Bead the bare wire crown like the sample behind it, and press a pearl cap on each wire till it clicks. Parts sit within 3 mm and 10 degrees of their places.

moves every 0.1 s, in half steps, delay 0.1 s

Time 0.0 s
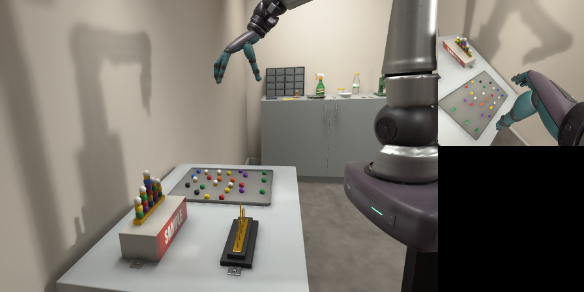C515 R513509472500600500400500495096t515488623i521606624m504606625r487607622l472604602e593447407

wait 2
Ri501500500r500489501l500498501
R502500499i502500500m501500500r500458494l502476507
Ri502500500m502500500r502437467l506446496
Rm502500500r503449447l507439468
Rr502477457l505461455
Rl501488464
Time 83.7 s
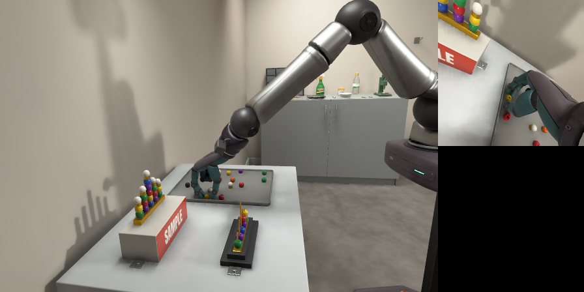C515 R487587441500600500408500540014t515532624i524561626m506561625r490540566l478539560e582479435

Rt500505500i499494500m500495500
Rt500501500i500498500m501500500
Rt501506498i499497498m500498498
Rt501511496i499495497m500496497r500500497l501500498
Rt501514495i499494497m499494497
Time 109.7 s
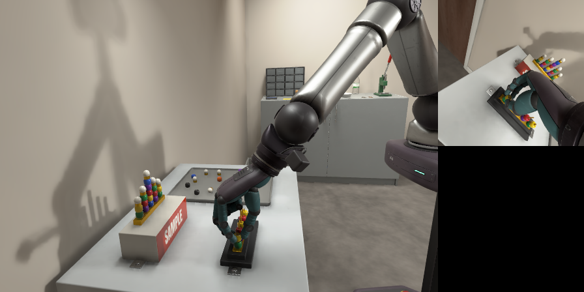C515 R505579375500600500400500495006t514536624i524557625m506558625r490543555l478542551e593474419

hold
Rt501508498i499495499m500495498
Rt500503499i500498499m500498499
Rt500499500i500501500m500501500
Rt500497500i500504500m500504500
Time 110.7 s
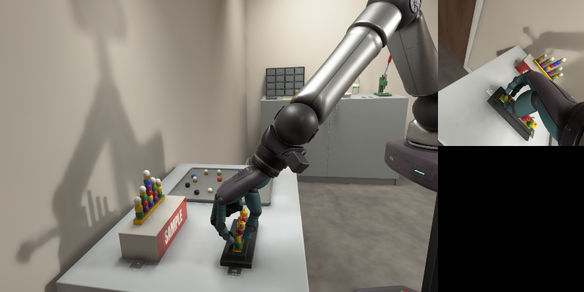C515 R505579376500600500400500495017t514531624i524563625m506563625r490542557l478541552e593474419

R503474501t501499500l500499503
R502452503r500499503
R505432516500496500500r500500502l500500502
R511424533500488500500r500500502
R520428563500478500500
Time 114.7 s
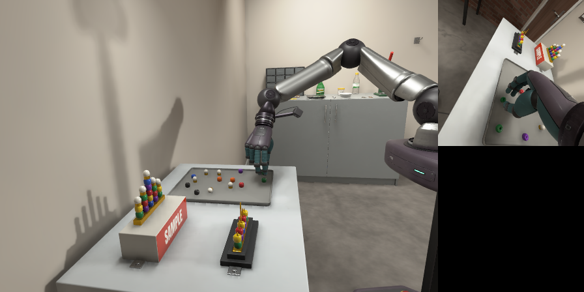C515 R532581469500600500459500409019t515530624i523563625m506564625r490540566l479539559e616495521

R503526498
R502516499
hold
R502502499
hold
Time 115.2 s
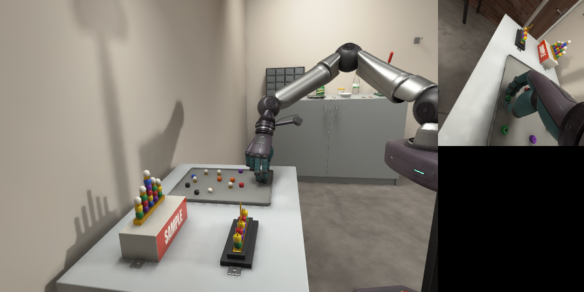C515 R531587469500600500459500409019t515530624i523563625m506564625r490540566l479539559e615498522

hold
Rt500504500i500496500m501495500
hold
Ri500496500m500495500
Rt500503500i500496500m500495500
Rt500499500i500496500m500499500
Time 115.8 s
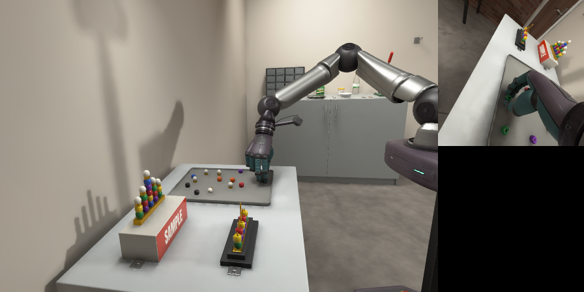C515 R532587469500600500459500409011t515533624i524559625m506559626r490540566l479539559e615498522

Ri500496500
Ri500495500
Rt500503500i500500499m500498499
Rt500508498i499499499m500496498r500501499l500501499
Rr500500497l501500497
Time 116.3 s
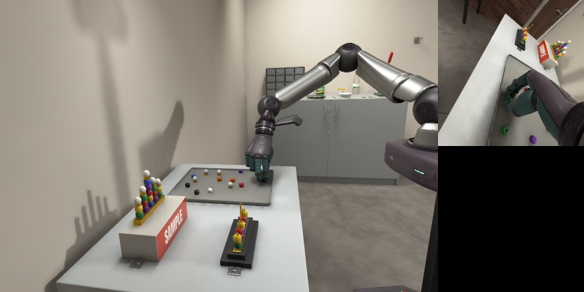C515 R532587469500600500459500409010t515532625i524556625m507558625r490540566l479539559e615498522

R499492491500504500500t501507498i499498499l501500497
R495478477500512500500t501507498i500496499m499496499r500500497l501500497
R488464451500524500500t501508498r500500497l500500498
R478454422500536500500i499496499m499495498l500500498
R472452397500544500500i499495498r500500497l500501498
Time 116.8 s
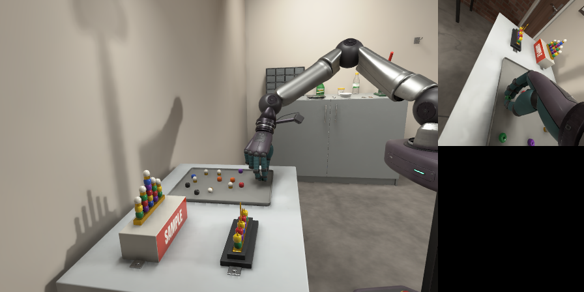C515 R530582462500600500449500414007t515535624i524557625m506557625r491540561l479539555e613491517

R466454385501546502500l500501498
R466458377501546502500r499501497l500501498
R465462376501546502500
R465464376500548500500
R465466376498548501500r500501499l500501499e468426327
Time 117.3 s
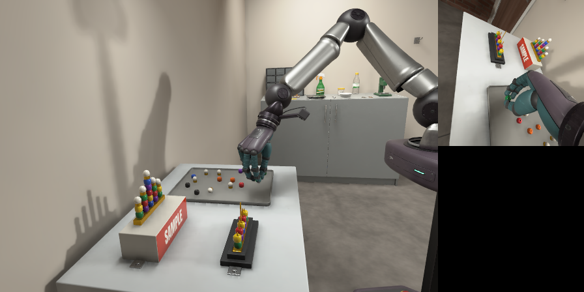C515 R523574439501600500425501434007t515534624i524556625m506557625r490541558l479540552e606474497

R465468376498548501500e476442324
R465470376499546503500t501510497i498495498m500496498r500501499l500501499e484458326
R465474378501546502500t501512496i498494498m500495498r500501499e490474332
R467478382501544502500e495488341
R470484391501546502500r500502499e498500346
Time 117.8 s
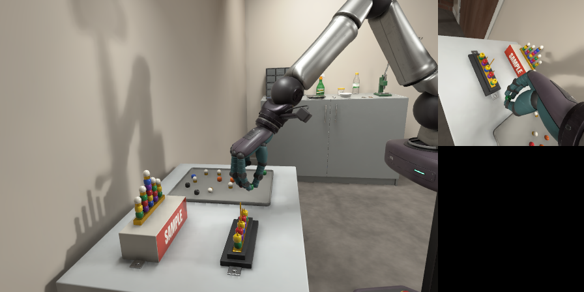C515 R515569412501600500407501464006t515535624i523556625m506557625r490542556l478542551e601462460

R474492405499546503500e504508354
R480500423499542503500e505516375
R487508449498530501500t501509497e501518410
R494510471500518500500t500507498i499495498m500496498e499516444
R498508489e497510472
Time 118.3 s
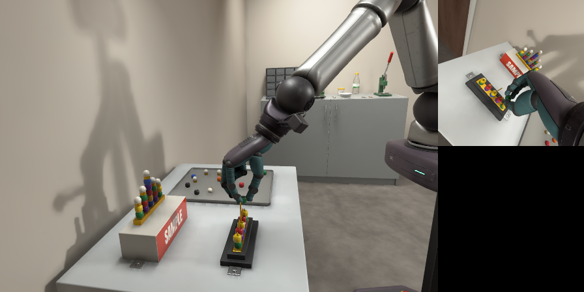C515 R509568394500600500400500492007t515535624i523556625m506557625r490543556l478542551e601463431

R501504497m500496499e497506488
Rt501508498e498502497
hold
hold
hold
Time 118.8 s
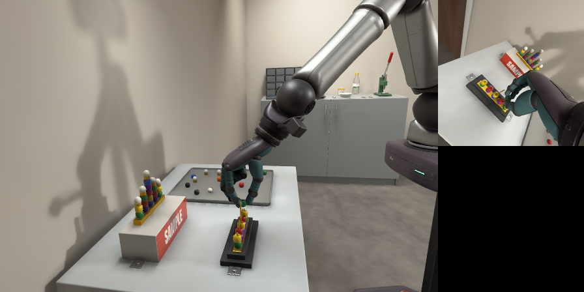C515 R509569393500600500400500495007t515534624i523556625m506557626r490543556l478542551e601464428

hold
R503500505
hold
hold
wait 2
R499500503
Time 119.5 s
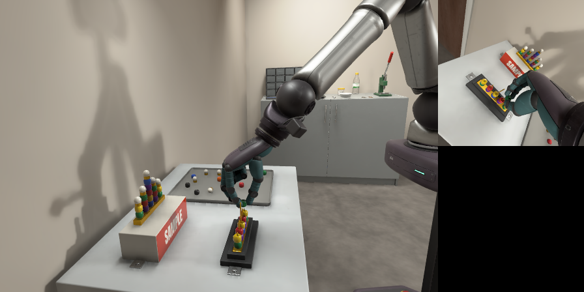C515 R509570394500600500400500495007t515534624i523556625m506557626r490543556l478542551e601464428

R498502501
R498506501
R500510500
R501510502
R501512502
R502510503
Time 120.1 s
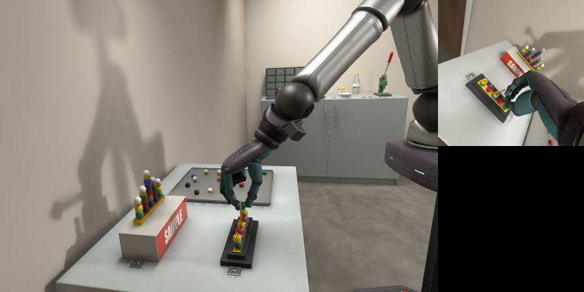C515 R509571394500600500400500494007t515534624i523556625m506557626r490543556l478542551e600465427

R503510501
R503510501
R503512501
R501512502
R502510503
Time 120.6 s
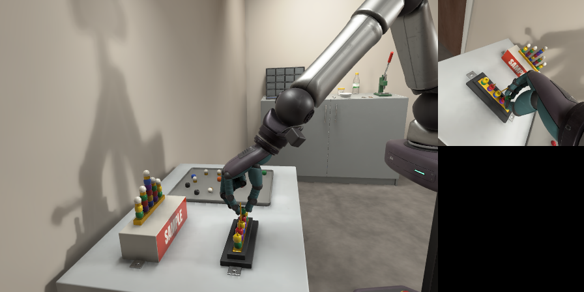C515 R509574394500600500400500495007t515534624i523556625m506557626r490543556l478542551e599466426

R502506503
hold
hold
R501500502
hold
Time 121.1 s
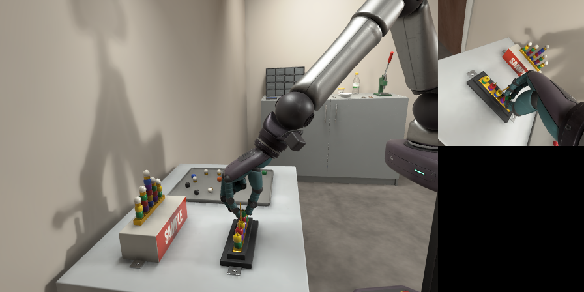C515 R509575394500600500400500494007t515534624i524556625m506557626r490543556l478542551e599467425

hold
hold
Rt501507498i499497499
Rt501503499i500499499m500499499
Rt500499500i500501500m500501500
Rt500497500i500503500m500503500
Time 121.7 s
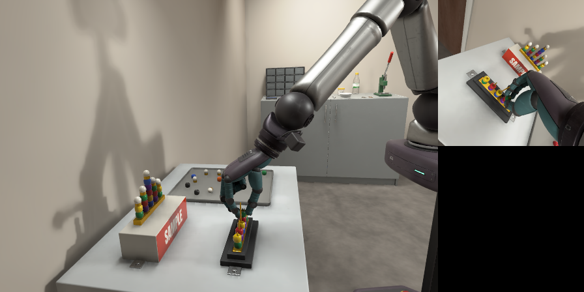C515 R509576394500600500400500495008t515533624i524556625m506557625r490543556l478542551e598467425

Rt500495500i500505500m500505500
hold
Rt500499500i500504500m500505500r500499502l500499501
Rm500503500r500496504l500499503
R504496502i500502501r500499505l500499503
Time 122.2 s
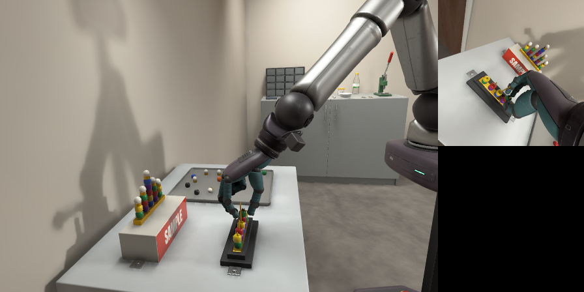C515 R509576394500600500400500494018t515529624i524562625m506563625r490543557l478541552e598467425

R502484503r500499503l501498506
R501470506500502500500r500501504l500500503
R503464524500512500500r500500504l500500503
R505468546500522500500l500500502
R508478577500534500500
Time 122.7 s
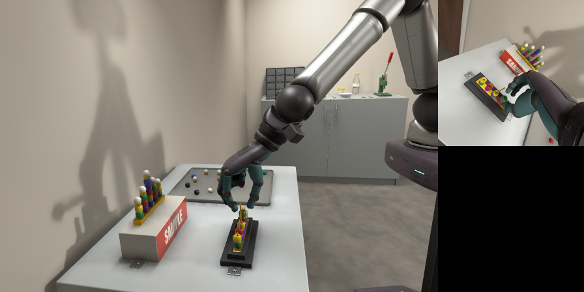C515 R509571396500600500400500498019t515530624i524564626m506564625r490541564l478540557e600465427

R509486602500542500500r500500502
R509492621500546500500r500499501l501500501
R510498630500546500500r500499501
R510502630500548500500r500499501e505494509
R511508632500548500500e498498508
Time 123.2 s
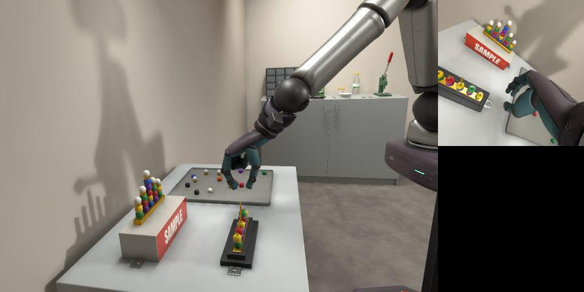C515 R511569422500600500405500533019t515530624i524564626m506564625r490540566l479539559e605461428

R510512630501548502500e491504505
R508516631501548502500
R510520626500548500500
R510522619500548500500
R508524601500542500500
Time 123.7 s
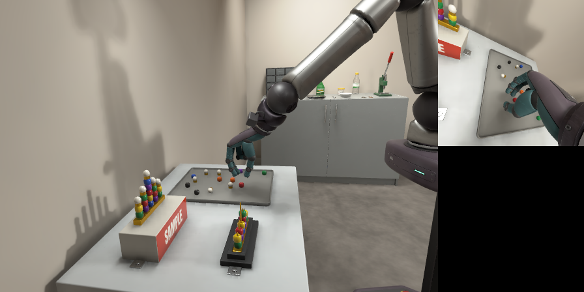C515 R512573446500600500421500561019t515530624i524564626m506564625r490540566l479539559e603462429

R507528580502536499500
R505526553502526499500
R504524533502516499500
R502514515
hold
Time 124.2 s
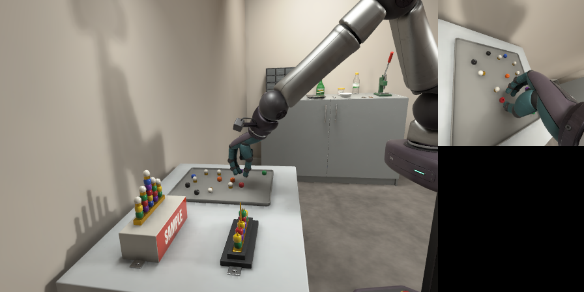C515 R513579461500600500437500577019t515530624i524564626m506564625r490540566l479539559e597467428

hold
R501500502
hold
hold
R501512502
R503528501
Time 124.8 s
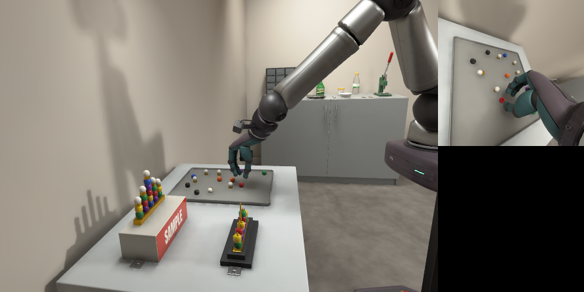C515 R513579461500600500437500577019t515530624i524564626m506564625r490540566l479539559e596467428

R503540501
R503538501
R501526502
R503516501
hold
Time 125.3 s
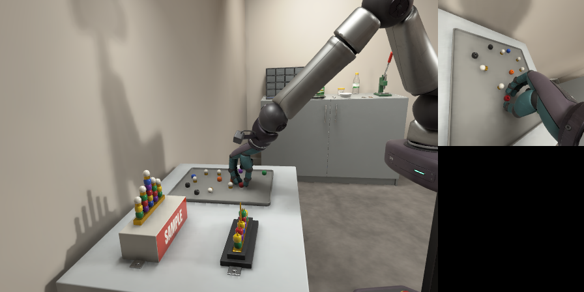C515 R513586461500600500437500577019t515530624i524564626m506564625r490540566l479539559e593471425

hold
R501500502
R501500502
hold
Rt500504500i500494500m500495500
Rt500505500
Ri500494500m500495500
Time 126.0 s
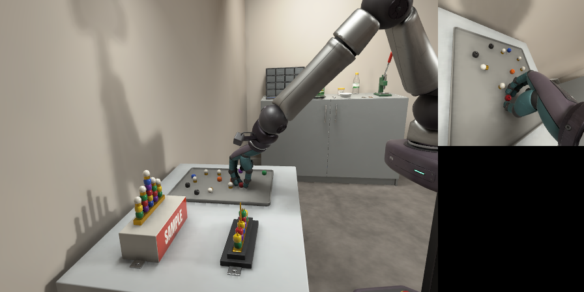C515 R513587461500600500437500577015t515532624i524561626m506562625r490540566l479539559e592472425

Rt500504500i500494500m500495500
Rt500499500i500499499m500495500
Rm500494500
Rt501506499i499496499m500499499r500500499
Rt502513497i499493499m500499498r500500497l500500498
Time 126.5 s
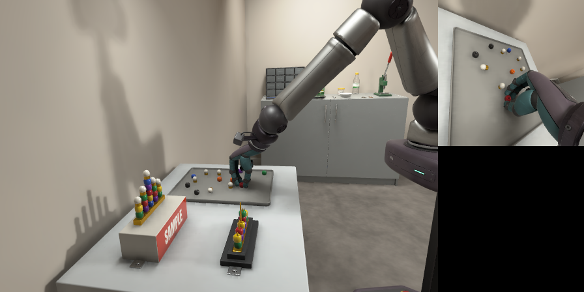C515 R513587461500600500437500577010t514531625i524557625m506555626r490540566l479539559e592472425

R503498501t501511497i499494499
R502480499t501510497i499494498m500497498r500500497l501500497
R502458496i498493497m500496498r500500497
R498426482498494501500t502509497r500500497l501500498
R498408466498486501500r500500497l500500498
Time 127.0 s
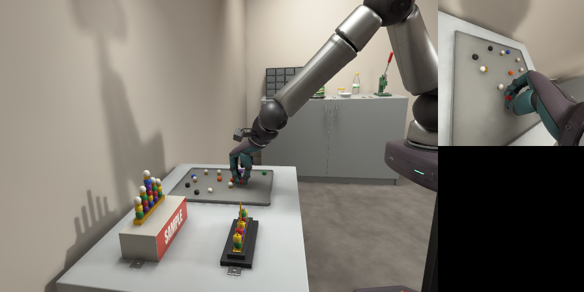C515 R513581460500600500436500577007t514535624i524556626m506557625r491540561l479540556e596468426

R496402441500476500500t503510497r500500497l500500498
R496408422500470500500l500500498
R496424402500464500500t503511497r500501497l500501498
R495438393500460500500i498493498l500501498
R492452385500456500500
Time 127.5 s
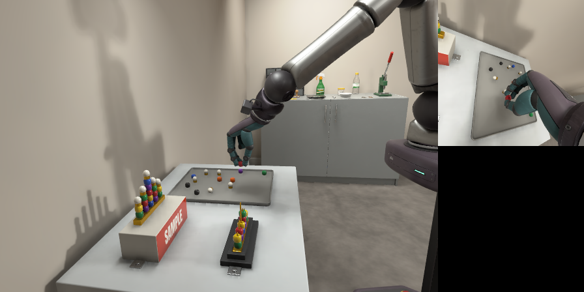C515 R512564445500600500423500563007t514535624i524556626m506557625r491540558l479540553e606461430

R492462380500454500500i498492497r499501499l500501499
R492472378498454501500l500501499
R493482375498454501500r499502499e498500504
R493490375500454500500
R491498376500454500500
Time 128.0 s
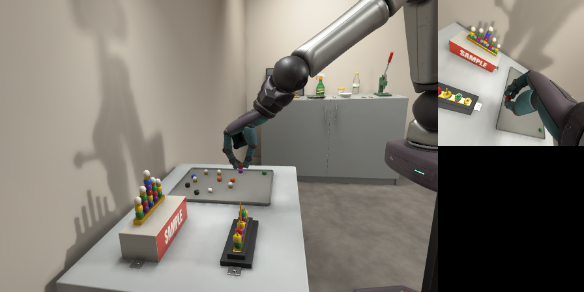C515 R510557418500600500406500533007t514535624i524556626m506557625r490542556l478542551e610458430

R493506382500454500500t503512496i498491497
R494512388497456499500
R496516406498464501500t503513496m500496498
R496522425498472501500
R499522449498480501500
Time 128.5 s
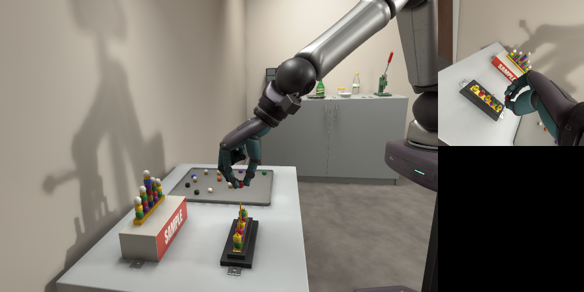C515 R508559393500600501400500502006t514535624i524556626m506557625r490542556l478542551e605461428

R500522469
R502514487498494501500
hold
hold
hold
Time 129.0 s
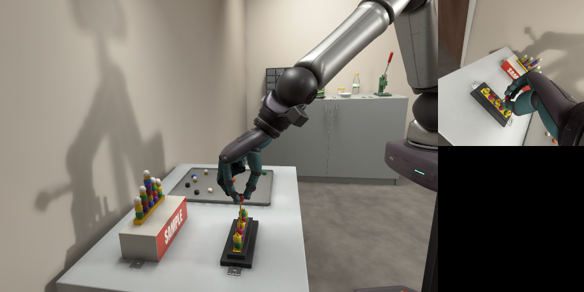C515 R508563388499600500400499495006t514535624i524556626m506557625r490542556l478542551e602464426

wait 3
R501496502
hold
Rt504512496i498490496m500496499
hold
hold
R501500502
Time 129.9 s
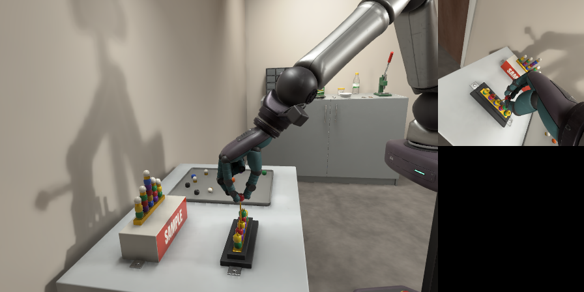C515 R508563388499600500400499495006t515535624i524556626m507557625r490542556l478542551e602464426

R501504502
R501508502
R503510501
R503510501
R503510501
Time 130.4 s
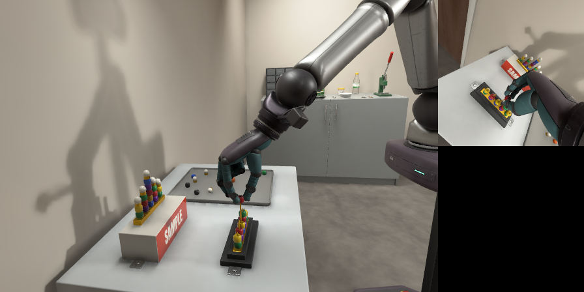C515 R508565388499600500400499495006t515535624i524556626m507556625r490542556l478542551e602464425

R502508503
hold
hold
hold
R501512502
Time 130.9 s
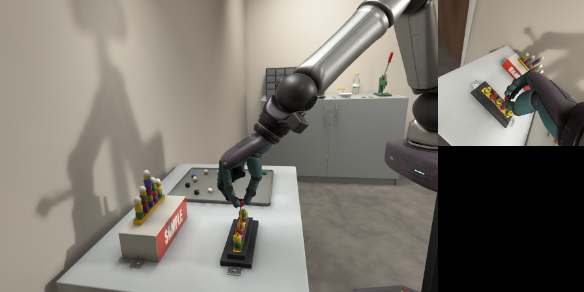C515 R508566388499600500400499495006t515535624i524556626m507556625r490542556l478542551e601465425

R501528502
R503540501
R501542502
R503534501
R503526501
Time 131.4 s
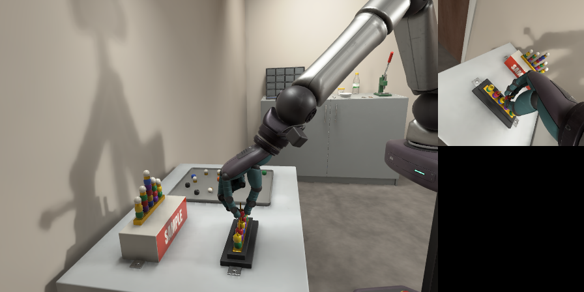C515 R508573388499600500400499495006t515535624i524556626m507556625r490542556l478542551e600467422

R503514501500500500500
hold
hold
R502498503
hold
Rt503509497i498493497m499498499
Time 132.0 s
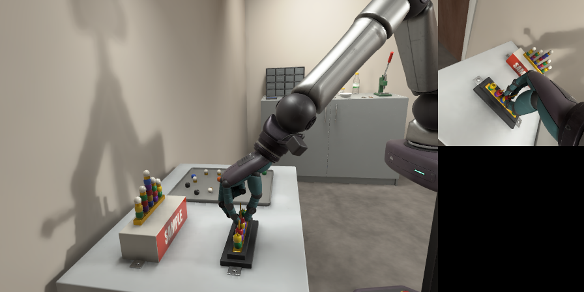C515 R508576388500600500400500495006t515535624i524556626m507556625r490542556l478542551e599468421

Rt501503499i499497499m500499499
Rt500499500i500501500m500501500
Rt500497500i500503500m501503500
Rt500495500i500505500m500505500
Rt500494500i500508499m500507500r500500503l500499501
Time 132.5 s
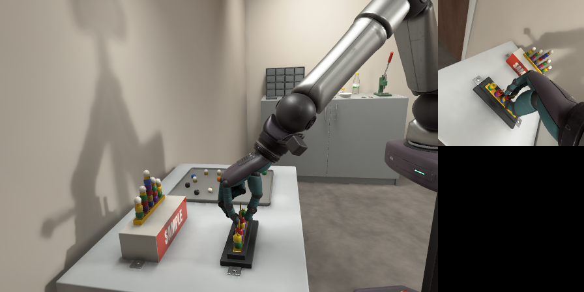C515 R508576388500600500400500495010t515533624i524558626m506558625r490542556l478542551e599468421

Rt500498500i500506499r500499504l501498505
Ri500503500m500502500r500498507l500499504
R501494502r500500504l500499503
R501476502i500499500r500500503l500500502
R502454503r500500502
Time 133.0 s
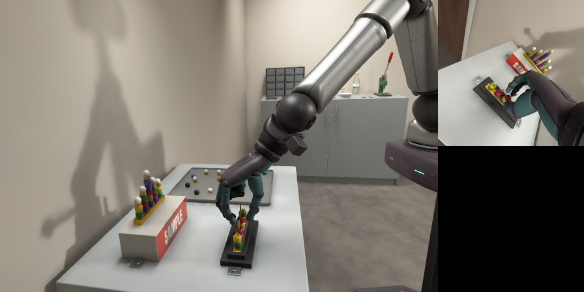C515 R508576388500600500400500495020t515529624i524565625m506564625r490541562l478540555e599468421

R505438511500496500500r500500502l501500502
R509434525500490500500r500500502
R516444556500478500500l500500502
R525454586500468500500r500499501
R531470610499460498500r500499501l500500501
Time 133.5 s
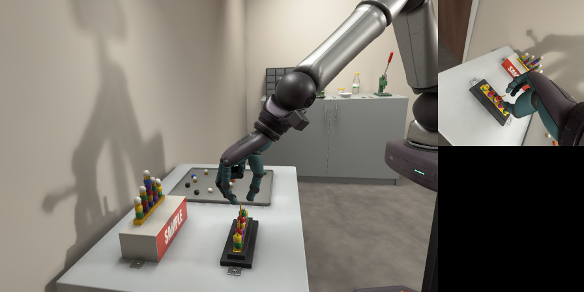C515 R509564391500600500401500489019t515529624i524564625m507564625r490541565l479540558e602463429

R534482620499456498500e517478638
R536494626499454498500e516490640
R536502626500454500500e518500639
R536508631500454500500e519512644
R536512633500454500500e519524648
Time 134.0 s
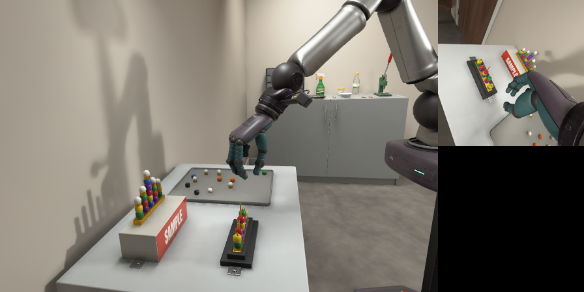C515 R516561416500600500409500459019t515529624i524564625m507564625r490540566l478540559e606458458

R537516635498452501500e524538652
R536518633498452501500e527550650
R537522635498452501500
R536524633500452500500
R537528632500452500500
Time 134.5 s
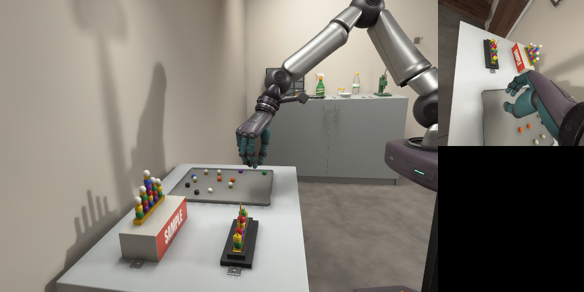C515 R523565444500600500429500430019t515529624i524564625m507564625r490540566l478540559e611466490

R538530629500452500500
R536534626500454500500
R534538620500454500500
R529538604502460499500
R524538584502466499500
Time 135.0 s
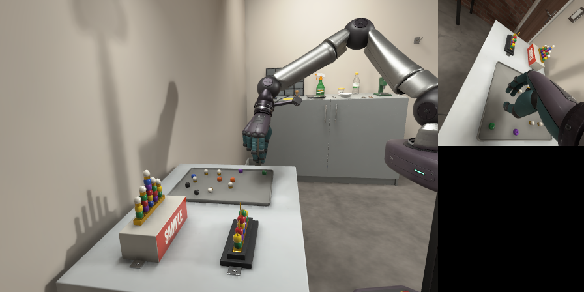C515 R531572475500600499461499408019t515529624i524564625m507564625r490540566l478540559e617483514

R519532557502476499500
R512528535500486500500
R508518516500492500500
hold
hold
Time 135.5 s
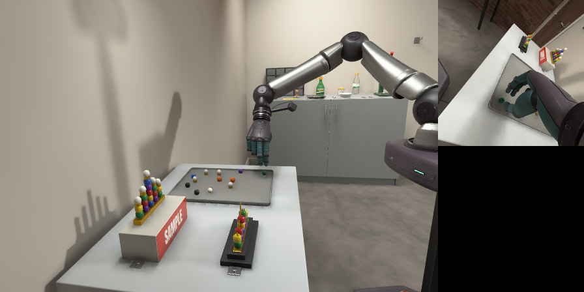C515 R534579485500600499474499403019t515529624i524564625m507564625r490540566l478540559e617489518

hold
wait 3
R502498496
hold
hold
hold
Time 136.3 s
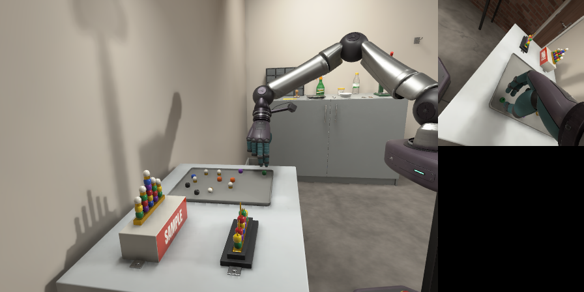C515 R534579485500600500475500403019t515529624i524564625m507564625r490540566l478540559e617489518

R501516497
R501532497
R501540497
R502536499
R503526498
R503516498
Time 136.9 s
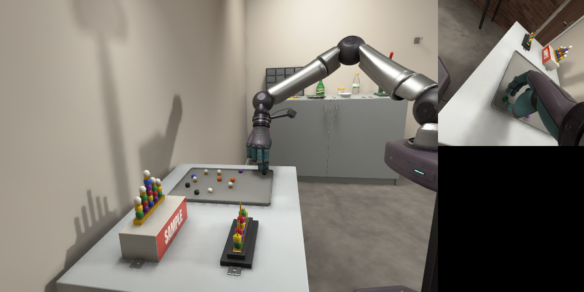C515 R534585485500600499475499403019t515529624i524564625m507564625r490540566l478540559e615492519

R502506499
hold
hold
hold
Rt500504500i500496500m500495500
hold
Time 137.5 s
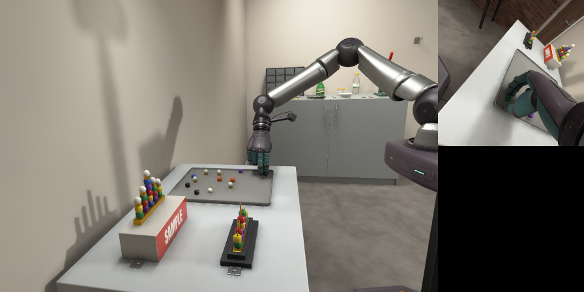C515 R534587485500600500475500403018t515530624i524563625m507563625r490540566l478540559e615493519

Rt500504500i500496500m500495500
Rt500504500i500496500m500495500
Rt500499500i500496500m500497500
Ri500496500m500500499
Ri500495500m500501499
